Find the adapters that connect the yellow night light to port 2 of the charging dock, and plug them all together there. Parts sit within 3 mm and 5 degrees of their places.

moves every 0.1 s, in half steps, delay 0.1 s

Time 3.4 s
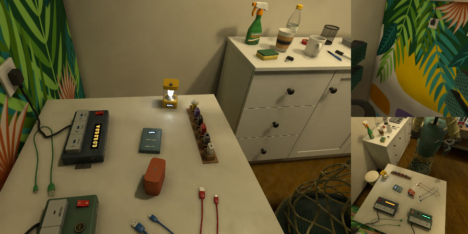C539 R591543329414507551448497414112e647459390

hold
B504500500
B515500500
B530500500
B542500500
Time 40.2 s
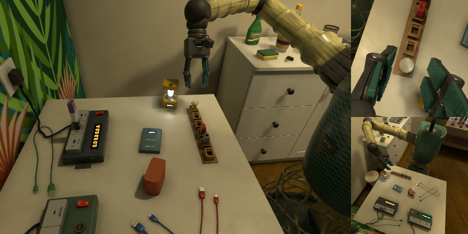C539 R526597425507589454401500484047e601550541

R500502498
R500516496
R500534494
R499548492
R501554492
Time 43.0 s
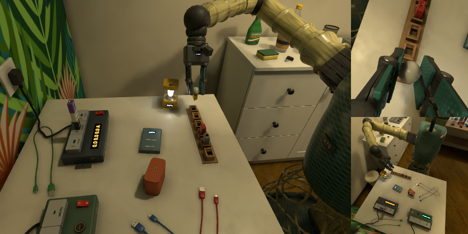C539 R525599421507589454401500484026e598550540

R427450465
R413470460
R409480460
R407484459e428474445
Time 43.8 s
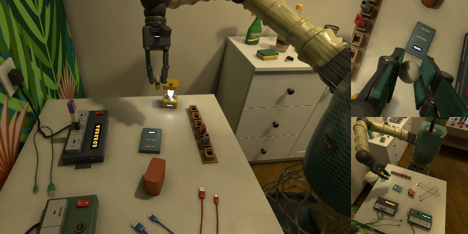C539 R490584406509589455401501484026e570535518

R409486458
R409486458
R407486459
R407488459
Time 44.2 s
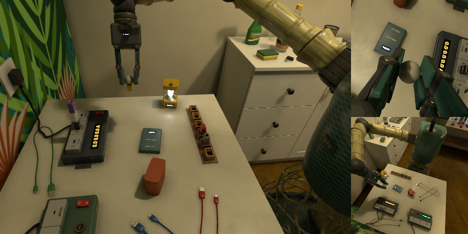C539 R470581397508589454401501484026e555531503

R407488461e442504422
R411488462e444510422
R415488464
R430490469
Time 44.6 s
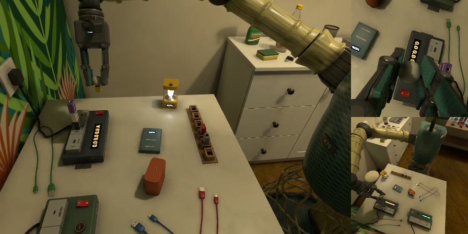C539 R450578388508589454401501484026e542532485

R444492474
R461496483
R473498490
R488498497
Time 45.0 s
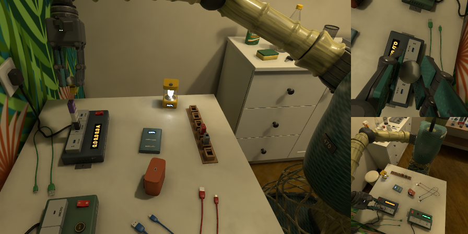C539 R437576382508589454401501484026e535533471

hold
R500500500
hold
hold
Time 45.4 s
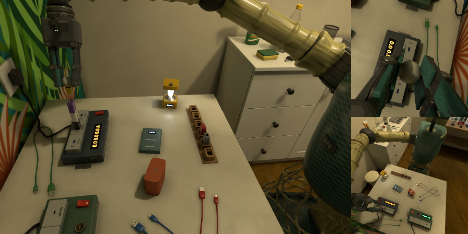C539 R435576382507589454401500484026e534533470

hold
R498506494
R495516490498500498500
R495518490
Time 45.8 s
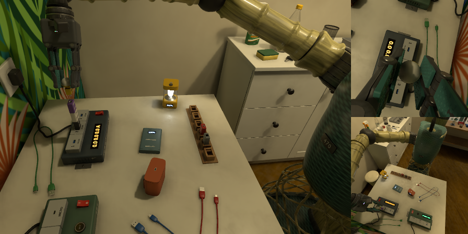C539 R435577381507589454401500484026e534533469

R498514496
R500510498
R500508498
R500508498
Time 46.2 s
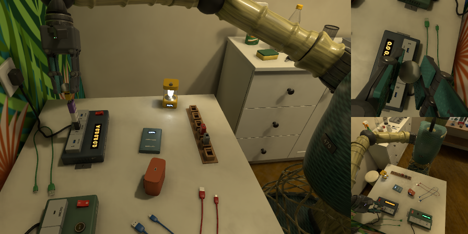C539 R434580380508588454401501484026e533535469

R500508500
R500508500
R500510500
hold
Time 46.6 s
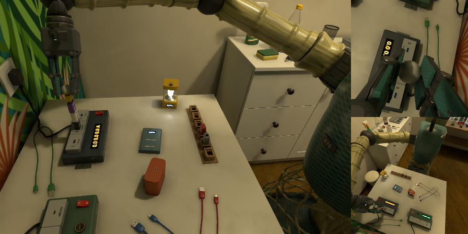C539 R434581380508588453401501484026e533536469

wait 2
R500510498
R500514498
R500520498
R500524498
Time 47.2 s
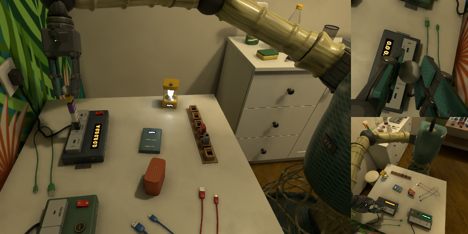C539 R434582380508588453401500484026e533536469

hold
R500516498
hold
hold
R498506500
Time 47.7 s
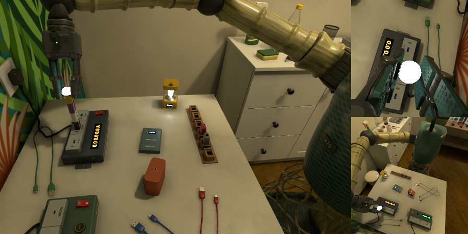C539 R434583380508588453401500484026e533537469

R498500500
R500498500
hold
R500498500
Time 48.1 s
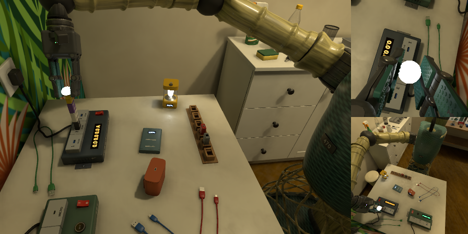C539 R434583380508588453401501484026e533537469

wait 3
R500496500
hold
hold
R500496500500500500526
hold
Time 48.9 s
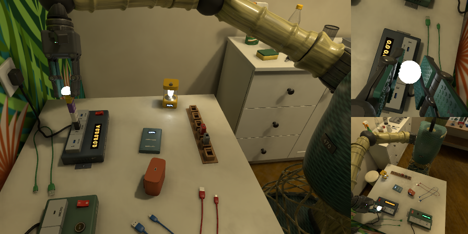C539 R434583380508588454401501484026e533536469

hold
hold
hold
hold
hold
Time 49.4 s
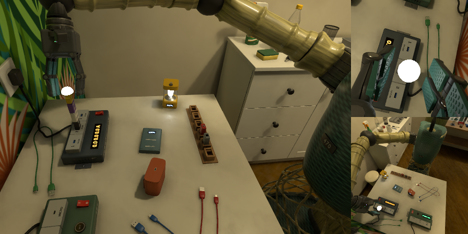C539 R434582380508588453401501484052e532536469

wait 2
R500482506
R501462514
R504442522
R512434527
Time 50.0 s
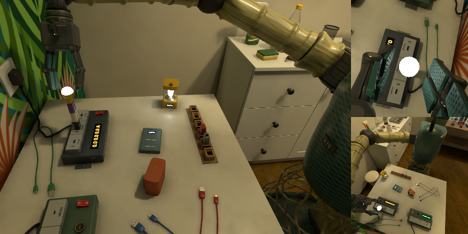C539 R434577383508588453401501484052e533535469

R530438530
R548448529
R550462524
R541474519
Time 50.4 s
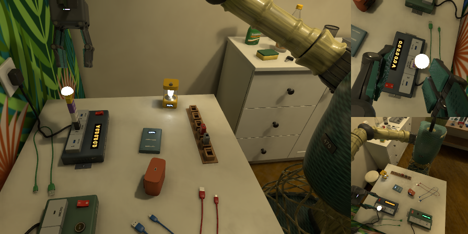C539 R441564389508588453401501485052e539528476

R531484512
R521490509
R510496503
R504498500
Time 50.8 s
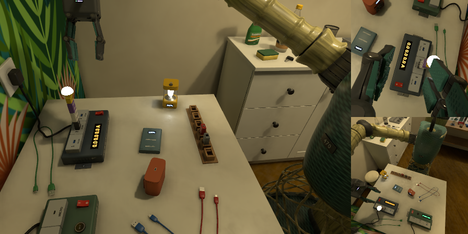C539 R447561392508588453401501484052e543526482

hold
hold
hold
hold
